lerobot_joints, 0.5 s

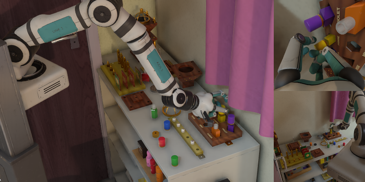R joints 55 61 93 -53 -38 -84, 571 -507 86, 79 -26 -55, 14 96 -26, 30, tips 0 -26 146, -22 7 87, -9 -14 111, -15 22 147, -39 -13 146. Torso joints 766. Base. Camera -594 -1286 1115, 57 61 -55, 69 -72 -8
{"j1.pos": 54.8, "j2.pos": 60.8, "j3.pos": 93.5, "j4.pos": -53.2, "j5.pos": -38.3, "j6.pos": -83.7, "grip.pos": 19, "thumb_x.pos": 0.0, "thumb_y.pos": -26.3, "thumb_z.pos": 146.5, "index_x.pos": -21.5, "index_y.pos": 7.3, "index_z.pos": 87.2, "middle_x.pos": -9.4, "middle_y.pos": -14.1, "middle_z.pos": 111.5, "ring_x.pos": -15.1, "ring_y.pos": 21.5, "ring_z.pos": 147.0, "little_x.pos": -38.7, "little_y.pos": -13.0, "little_z.pos": 146.5, "t1.pos": 766.2, "forward.pos": 0.0, "left.pos": 0.0, "turn_left.pos": 0.0}

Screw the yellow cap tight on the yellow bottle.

{"j1.pos": 61.8, "j2.pos": 72.0, "j3.pos": 70.6, "j4.pos": -95.8, "j5.pos": -57.2, "j6.pos": -64.3, "grip.pos": 21, "thumb_x.pos": 0.0, "thumb_y.pos": -26.5, "thumb_z.pos": 145.8, "index_x.pos": -20.1, "index_y.pos": 6.6, "index_z.pos": 93.4, "middle_x.pos": -11.5, "middle_y.pos": -16.4, "middle_z.pos": 104.8, "ring_x.pos": -15.1, "ring_y.pos": 21.6, "ring_z.pos": 146.9, "little_x.pos": -38.6, "little_y.pos": -13.0, "little_z.pos": 146.4, "t1.pos": 766.1, "forward.pos": 0.0, "left.pos": 0.0, "turn_left.pos": 0.0}
